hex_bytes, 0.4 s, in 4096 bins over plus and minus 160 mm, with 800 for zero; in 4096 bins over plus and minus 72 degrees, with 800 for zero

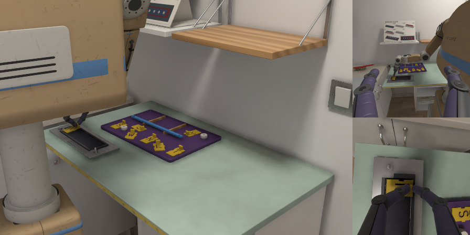R -381 575 1404, -15 93 33, 75 -11 65, 1, tips 0 -9 146, 0 8 146. L -671 170 897, 78 7 62, 62 -2 -78, 126, tips 0 75 146, 0 -74 147. Base. Camera 614, 0 37 93, 100 1 0

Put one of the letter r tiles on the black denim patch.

7FF7E181282B7E0815FF6800800800800800800800800800800800800000800800800800800800800800800
